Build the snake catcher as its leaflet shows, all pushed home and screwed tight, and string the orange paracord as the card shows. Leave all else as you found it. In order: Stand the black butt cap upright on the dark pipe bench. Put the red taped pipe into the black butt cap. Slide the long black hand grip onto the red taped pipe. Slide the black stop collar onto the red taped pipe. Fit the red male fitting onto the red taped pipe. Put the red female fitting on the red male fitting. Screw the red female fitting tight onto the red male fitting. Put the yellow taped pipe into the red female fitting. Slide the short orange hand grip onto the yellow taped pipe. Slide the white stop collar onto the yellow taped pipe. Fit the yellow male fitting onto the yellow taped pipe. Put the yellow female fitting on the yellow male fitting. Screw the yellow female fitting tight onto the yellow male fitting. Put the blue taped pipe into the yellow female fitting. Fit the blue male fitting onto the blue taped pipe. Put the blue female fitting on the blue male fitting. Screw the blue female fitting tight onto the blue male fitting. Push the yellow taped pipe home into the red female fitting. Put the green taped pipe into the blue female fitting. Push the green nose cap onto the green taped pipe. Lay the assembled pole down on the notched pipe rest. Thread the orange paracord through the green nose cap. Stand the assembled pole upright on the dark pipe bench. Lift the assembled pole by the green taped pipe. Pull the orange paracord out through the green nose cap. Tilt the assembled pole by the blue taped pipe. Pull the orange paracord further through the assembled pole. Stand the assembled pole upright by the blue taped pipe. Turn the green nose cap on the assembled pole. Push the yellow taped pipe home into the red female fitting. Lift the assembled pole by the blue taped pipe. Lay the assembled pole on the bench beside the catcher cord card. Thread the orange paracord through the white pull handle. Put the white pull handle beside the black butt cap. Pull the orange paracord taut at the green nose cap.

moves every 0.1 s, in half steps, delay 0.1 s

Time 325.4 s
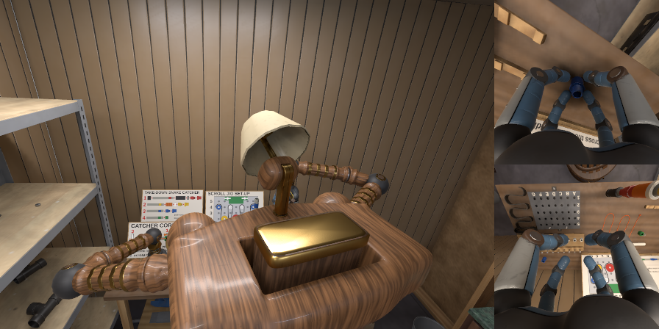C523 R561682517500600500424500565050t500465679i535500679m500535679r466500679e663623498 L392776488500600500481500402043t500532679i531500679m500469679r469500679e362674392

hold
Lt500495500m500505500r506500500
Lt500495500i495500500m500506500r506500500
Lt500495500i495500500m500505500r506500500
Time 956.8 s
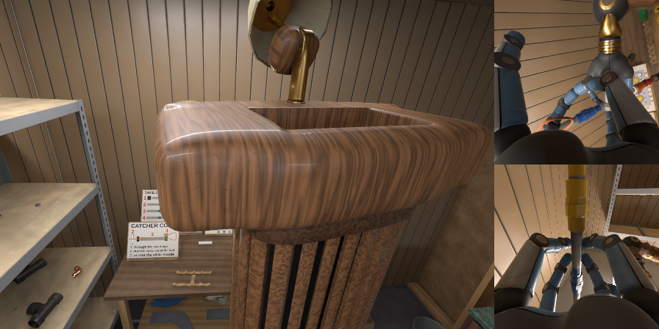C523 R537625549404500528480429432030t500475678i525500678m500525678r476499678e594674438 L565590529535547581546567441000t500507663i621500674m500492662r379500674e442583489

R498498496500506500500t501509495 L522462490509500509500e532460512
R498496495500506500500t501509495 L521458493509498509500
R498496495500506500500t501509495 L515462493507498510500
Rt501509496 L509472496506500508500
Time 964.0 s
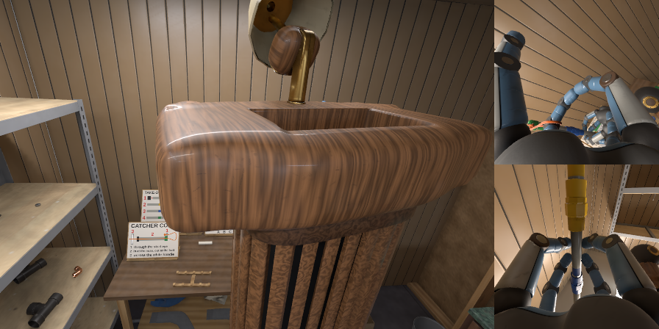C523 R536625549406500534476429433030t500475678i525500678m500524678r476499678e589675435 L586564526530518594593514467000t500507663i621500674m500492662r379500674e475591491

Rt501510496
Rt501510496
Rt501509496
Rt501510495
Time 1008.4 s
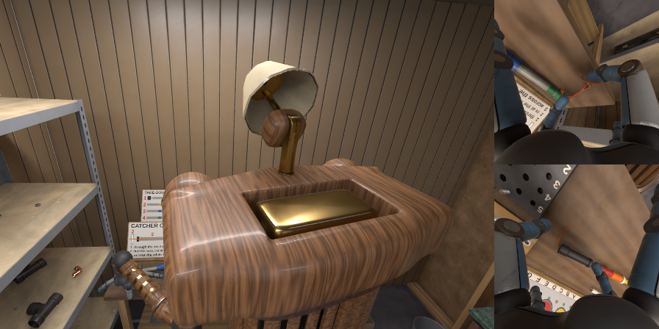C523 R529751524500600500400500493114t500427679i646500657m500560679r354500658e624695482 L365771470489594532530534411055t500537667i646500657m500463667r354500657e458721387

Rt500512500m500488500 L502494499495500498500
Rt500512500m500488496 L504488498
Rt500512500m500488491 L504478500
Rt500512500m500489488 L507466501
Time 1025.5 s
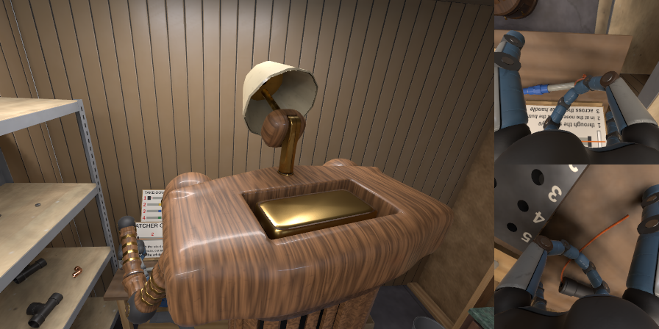C523 R537781525500600500400500495000t500492662i636500665m500508662r363500665e625700472 L363755483500600501445501416000t500508663i621500674m500492663r379500674e416707396

Ri492500505r508500505 L503494501498408501500
Ri492500505r508500505 L500494500498406501500
Rr508500505 L502494499500404500500
Ri492500505r508500505 L502496499500404500500
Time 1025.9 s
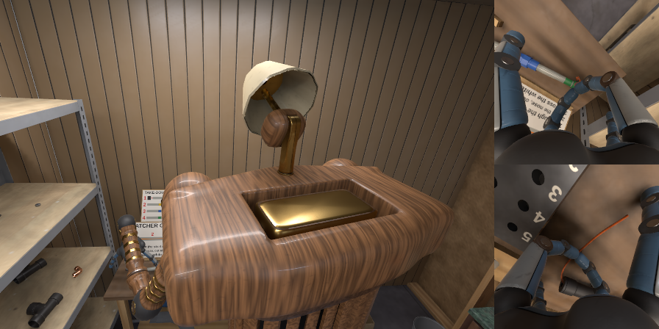C523 R537781525500600500400500495000t500492662i634500666m500508662r365500667e625700472 L363754484500600500513500401000t500508663i621500674m500492663r379500674e420708399

Ri492500505r508500505 L503498501500406500500
L502498499500406500500e510502513
Ri492500505r508500505 L503498497498406501500
Rr508500505 L502500495498404501500
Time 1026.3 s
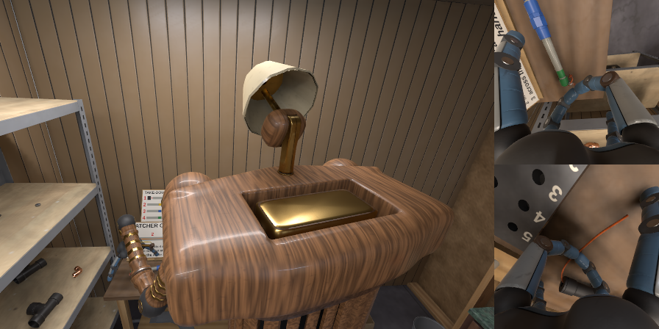C523 R537781525500600500400500495000t500492662i634500667m500508662r366500667e625700472 L363754484501600500577500436000t500508663i621500674m500492663r379500674e424710403

L503502492501402502500
Rr508500505 L502504490501402502500
L501506488500404500500
L503508488500410500500e512504501
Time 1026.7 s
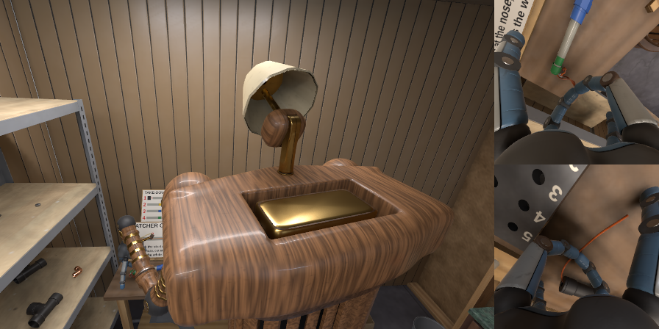C523 R537781525500600500400500495000t500492662i634500667m500508662r367500667e626700472 L363754482500600500600500506000t500508663i621500674m501492663r379500674e428711405

Ri492500505 L502508486500416500500
L502508486500422500500
Rr508500505 L503510488500432500500
L504516485501438502500
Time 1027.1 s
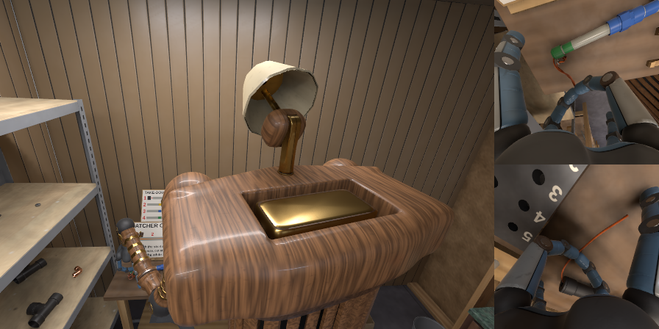C523 R537781525500600500400500495000t500492662i634500667m500508662r367500667e626700472 L363757479500600500570500571000t500508663i621500674m501492663r379500674e433713405

L505522482501442502500
L504526481500448500500
L504532479500456500500
L504534481500466500500
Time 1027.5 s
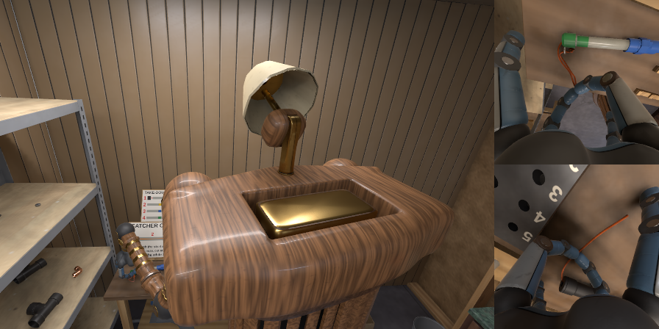C523 R537781525500600500400500495000t500492662i633500667m500508662r367500667e626700472 L364761476500600500537500593000t500508663i621500674m501492663r379500674e436714404

L505532482500478500500
L506532484500490500500
L504532485501494502500
L504532485
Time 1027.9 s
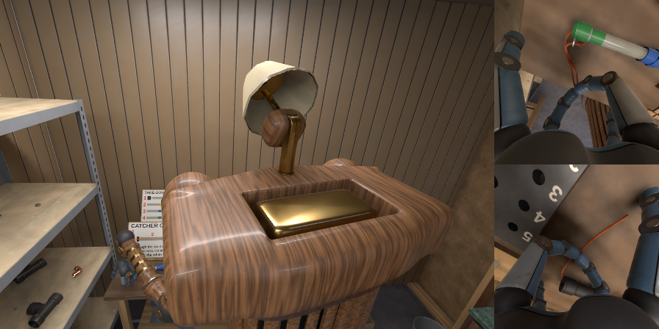C523 R537781525500600500400500495000t500492662i633500667m500508662r367500667e625700472 L365770472500600500519500598000t500508663i621500674m501492663r379500674e441716401

L505534487
L505526491500500500500
L503510497
hold
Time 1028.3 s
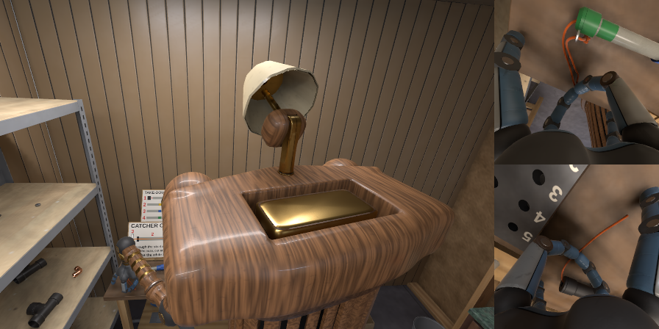C523 R537781525500600500400500495000t500492662i633500667m500508662r367500667e625700472 L365777470500600500518500598000t500508663i621500674m501492663r379500674e442717400

L502498499
L501498497500498500500
hold
hold
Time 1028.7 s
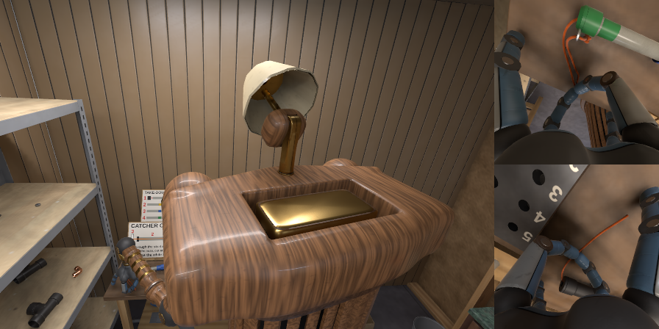C523 R537781525500600500400500495000t500492662i633500667m500508662r367500667e625700472 L365777470500600500517500599000t500508663i621500674m501492663r379500674e443717400

hold
L502500499
L502502499t500501498i505500497m499501497r495500498
L502502499t500509499i515500491m499492499r486500492
L502502499t500515500i516500490m499485500r484500490
L502500499t500514501i516500489r484500489
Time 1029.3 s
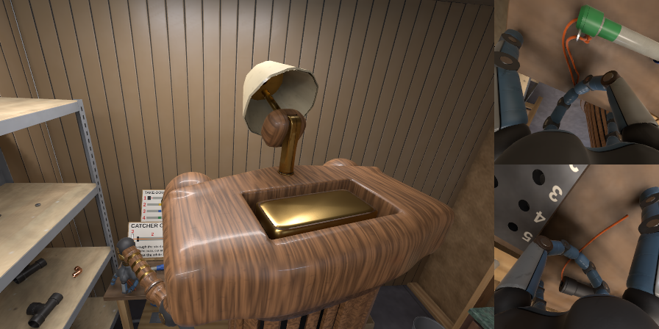C523 R537781525500600500400500495000t500492662i633500667m500508662r367500667e625700472 L365777470500600500517500599004t500512662i630500669m500489661r370500670e443717400

L504496498i512500491m500490501r486500489
L504484500i509500493
L506472499
L509460500
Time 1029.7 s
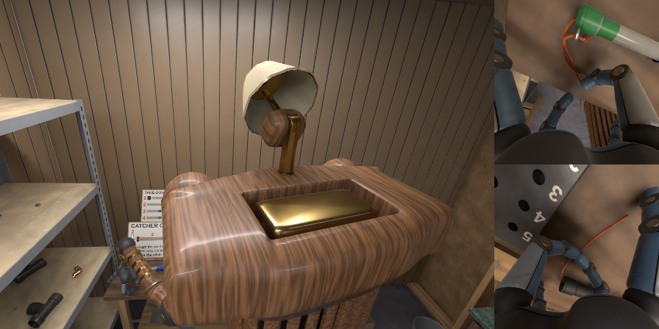C523 R537781525500600500400500495000t500492662i633500667m500508662r367500667e625700472 L366776470500600501517499599027t500524663i644500660m500477662r356500659e443717400

L513454505501502502500i501500499
L521452517506508504500
L528454529511516506500
L532460536514520507500
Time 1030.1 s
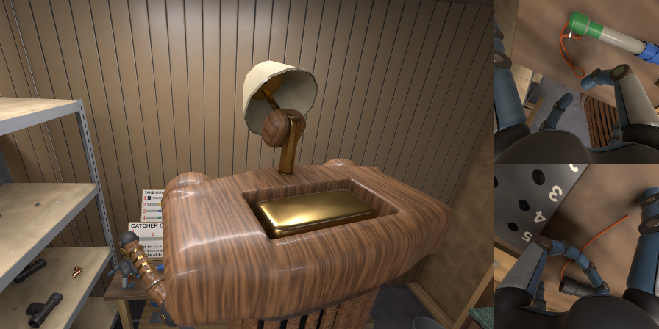C523 R537781525500600500400500495000t500492662i633500667m500508662r367500667e625700472 L369767472498600503520497598028t500524663i646500658m500476662r354500657e444717400

L531466539515520509500
L525476531512514508500
L518484520509510505500
L509490509
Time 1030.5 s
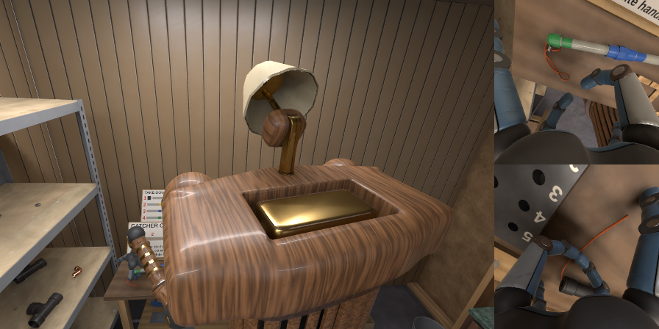C523 R537781525500600500400500495000t500492662i633500667m500508662r367500667e625700472 L375759480493599514533490594028t500524663i646500658m500476662r354500657e449718398

hold
hold
L502500499
hold
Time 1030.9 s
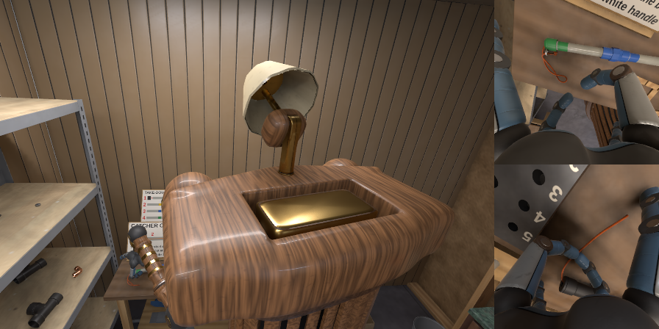C523 R537781525500600500400500495000t500492662i633500667m500508662r367500667e625700472 L376758482493599515536488593028t500524663i646500658m500476662r354500657e449718398

hold
Lt500504503m500496503
Lt500522514m500478514
Lt500552520m500449520
Lt500566514m500429514
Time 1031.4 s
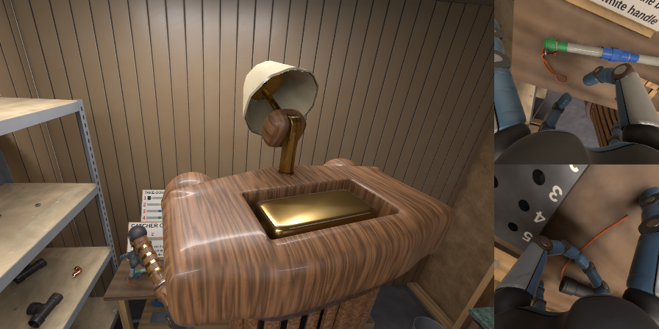C523 R537781525500600500400500495000t500492662i633500667m500508662r367500667e625700472 L376758482493599515536488593070t500546677i646500658m500456676r354500657e449718398

Lt500561503m500435503
Lt500539496m500459496
hold
Lt500506498m500494498
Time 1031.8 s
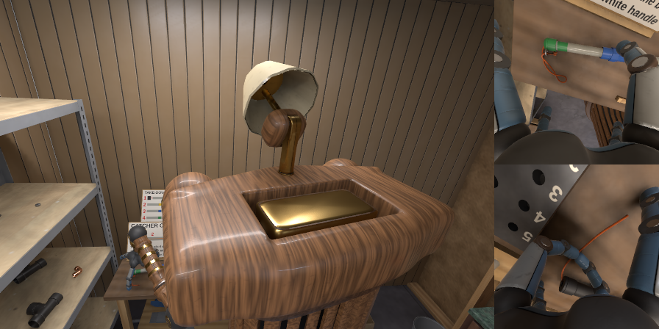C523 R537781525500600500400500495000t500492662i633500667m500508662r367500667e625700472 L376758482493599515536488593193t500607680i646500658m500394680r354500657e449718398

hold
Lt500496500m500501500
R502500499 Lt500486500m500507500
R501494502 Lm500512500
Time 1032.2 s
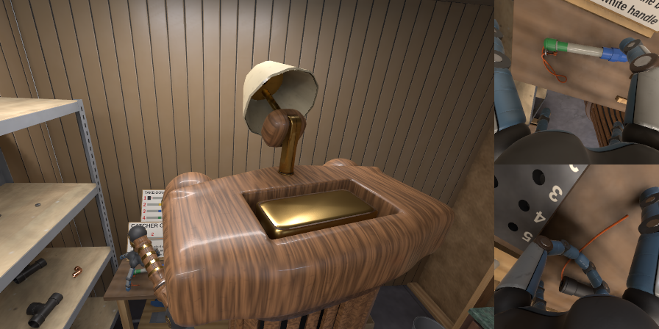C523 R537781525500600500400500495000t500492662i633500667m500508662r367500667e625700472 L376758482493599515536488593195t500607679i646500658m500392679r354500657e449718398

R500488504i492500505r508500505 Lt500490500m500511500
R501480508i493500504r508500505 Lt500495500m500511500
R500470511i494500504r507500504 Lt500496500m500511500
R499462513501500502500 Lt500496500m500511500
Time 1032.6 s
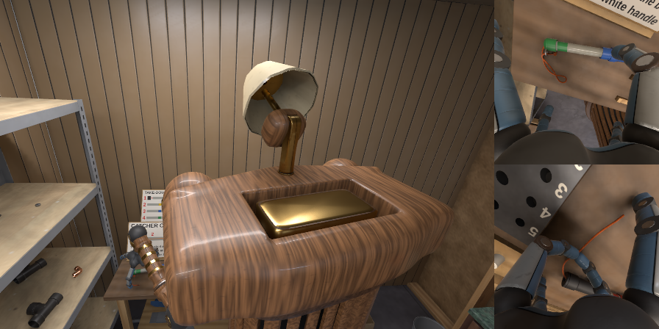C523 R537777527500600500400500495000t500492662i624500672m500508662r376500673e626700473 L376758482493599515536488593168t500594679i646500658m500406679r354500657e449718398

R498460514 Lt500494500m500511500
R497460519 Lt500493500m500511500
R496460519i499500500 Lt500492500m500511500
R494460520 Lt500492500m500511500
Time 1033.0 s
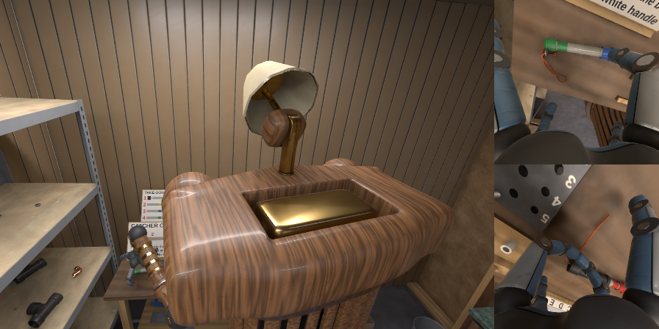C523 R536768532500600500400500495000t500492662i621500675m500508662r379500675e625697477 L376758482493599515536488593144t500585679i646500658m500421679r354500657e449718398

R494462520 Lt500493500m500511500
R493462518 Lt500493500m500512500
R494460516499498503500 Lt500492500m500512500
R495458513500496504500 Lt500492500m500512500
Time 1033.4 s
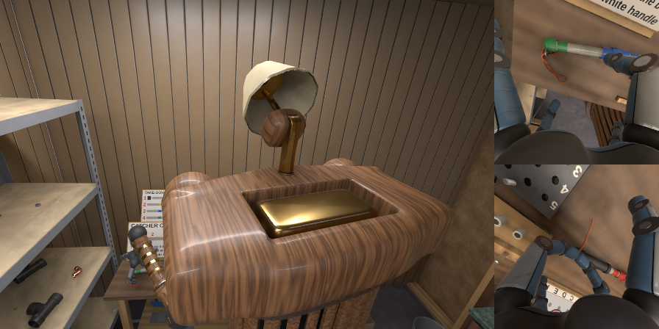C523 R534760536499600500400499495000t500492662i621500674m500508662r379500675e624695481 L376758482493599515536488593124t500577679i646500658m500433679r354500657e449718398

R495456509501496506500 Lt500492500m500512500
R495456504499494507500 Lt500489500m500513500
R496456500498492510500 Lt500488500m500513500
R496454495499492512500 Lt500488500m500513500
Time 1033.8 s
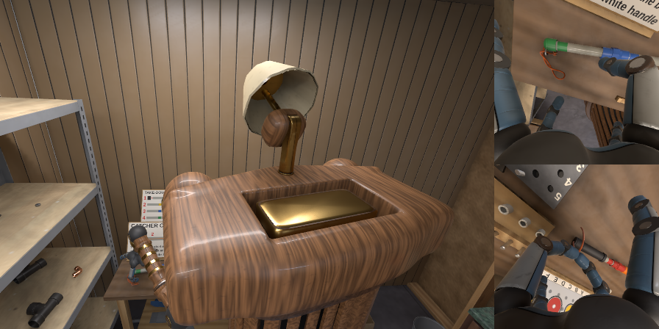C523 R533751538495600499401495490000t500492662i621500674m500508662r379500675e625693484 L376758482493599515536488593098t500565679i646500658m500447679r354500657e449718398

R499456492498492514500 Lt500487500m500513500
R499456492498490514500 Lt500487500m500513500
R498458490498490514500 Lt500487499m500513499
R497458488497490512500 Lt500487499m500512499
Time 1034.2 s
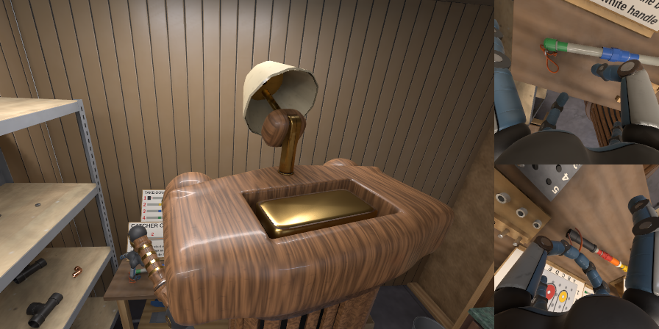C523 R532741536484599497403484483000t500492662i621500674m500508662r379500675e628692483 L376758482493599515536488593067t500549679i646500658m500463679r354500657e449718398

R498464490497490512500 Lt500487500m500506500
R499470492498492510500 Lt500488500m500504500
R499478494499496507500 Lt500489500
R499484494498496505500 Lt500499499i499500501m500506498r502500502
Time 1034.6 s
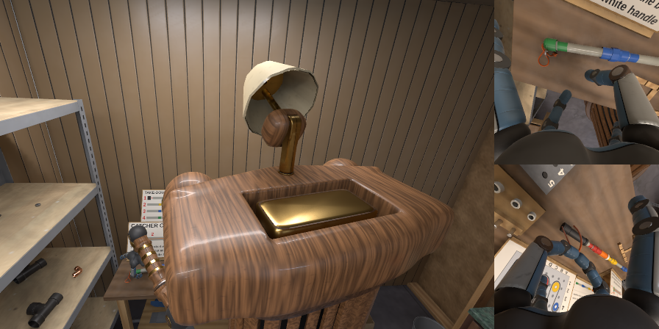C523 R531733535476597495406476477000t500492662i621500674m500508662r379500675e631691481 L376758482493599515536488593041t500532679i646500658m500471679r354500657e449718398

R500490496 Lt500499500i500500499m500501500r501500500
Lt500499500i500500499
Lt500495499i498500502m500503498r502500501
Lt500499500i501500500m500499500r498500499
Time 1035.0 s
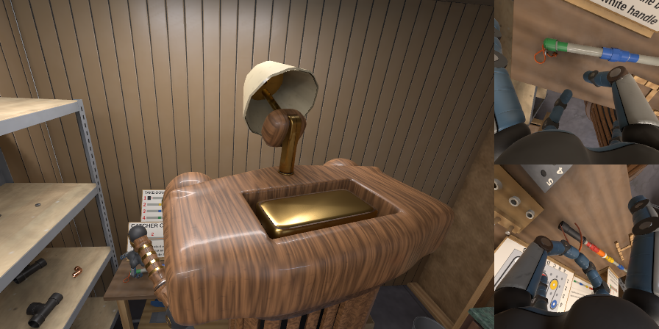C523 R531732534475597493406474476000t500492662i621500674m500508662r379500675e632691482 L376758482493599515536488593038t500531679i645500658m500473679r356500658e449718398

Lm501500500
Lt500498499i497500502m500503499r502500502
R498498496 Lt500496498i494500505m500506497r507500506
L498500496i493500506r508500506
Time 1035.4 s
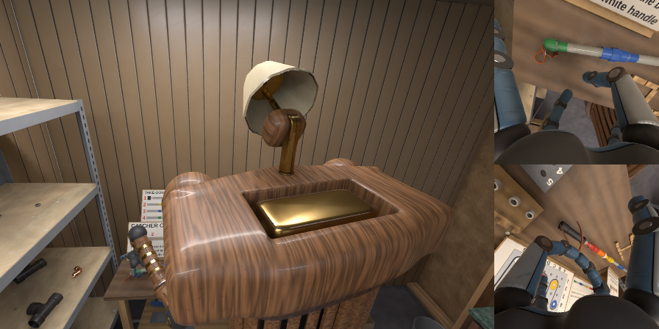C523 R531732534475597493406474476000t500492662i621500674m500508662r379500675e631691482 L376758482493599515536488593034t500529678i644500659m500475678r355500659e449718398

Lt500502502i503500497m500496502r497500497
L499498498t500503501i504500496m500496502r495500496
Lt500499500i500500499m500501500r499500500
Lt500499500i503500497m500497501r498500498
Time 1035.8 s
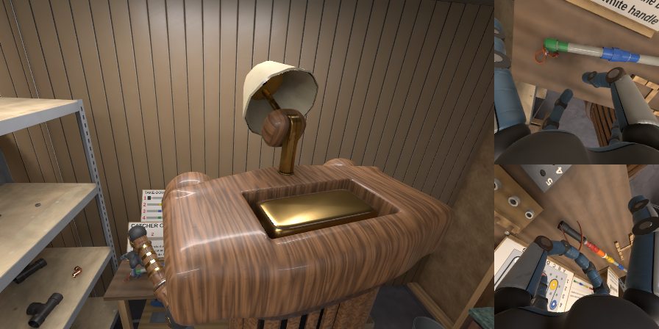C523 R531732534475597493406474476000t500492662i621500674m500508662r379500675e631691482 L376758482493599515536488593034t500529678i644500659m500475678r355500658e449718398

Lt500499501
Li503500498
Li502500499
hold
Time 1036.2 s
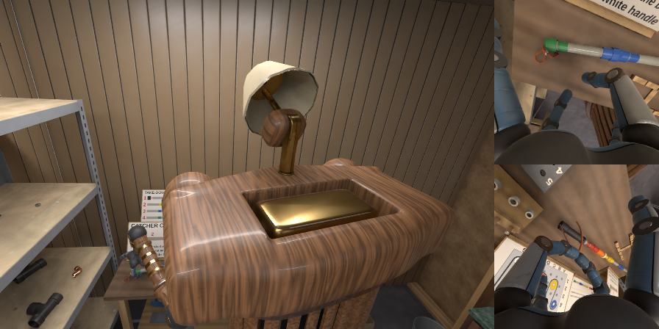C523 R531732534475597493406474476000t500492662i621500674m500508662r379500675e631691482 L376758482493599515536488593035t500527679i646500657m500473678r355500658e449718398

L504500498500502500500
L518498501501512502500
L535496504502522504500
R500500496501500502500 L560496511502536504500
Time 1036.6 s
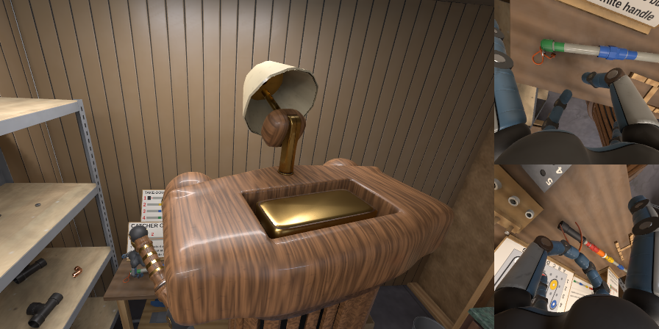C523 R531732534475597493406474476000t500492662i621500674m500508662r379500675e631691482 L378758482493598516542488590035t500527679i646500657m500473678r354500657e450719397

L579494515501550506500
R501498497 L590492515501556506500
L595494517501558506500
L596494519501560506500
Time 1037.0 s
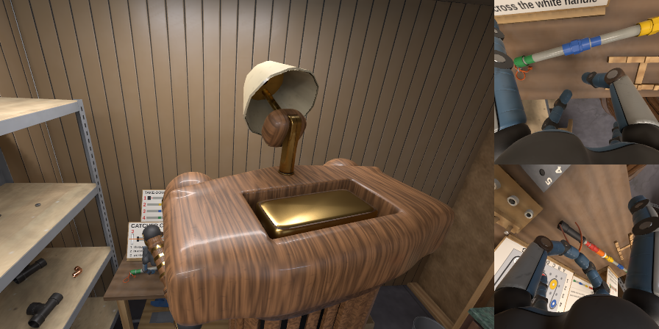C523 R531732534474596494406474476000t500492662i621500674m500508662r379500675e631691481 L396757486495598519573490568035t500527679i646500657m500473678r354500657e458720393

L596494519501560506500
L593494518499560507500
L592496520499560507500
L585494528501560506500
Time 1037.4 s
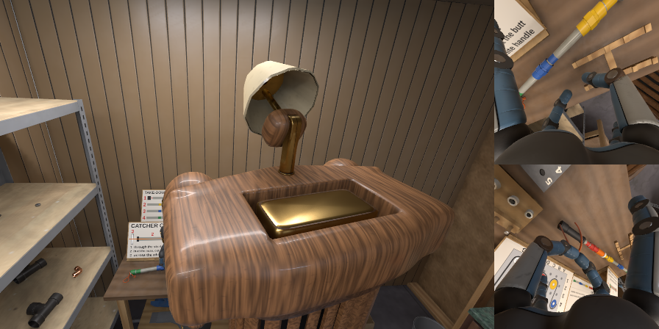C523 R531732534474596494406474476000t500492662i621500674m500508662r379500675e631691481 L418756490498598520596496527035t500527679i646500657m500473678r354500657e466721389

L580498537498560505500
L573500546498558505500
L566502556499558507500
L559502563497560508500
